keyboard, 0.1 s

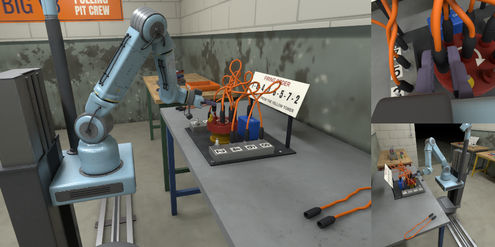R 112 280 1074, 96 27 6, 6 -1 -100, 17. Base. Camera 1297, -1 33 94, 100 3 0

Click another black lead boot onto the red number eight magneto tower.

> f2 q2 x17
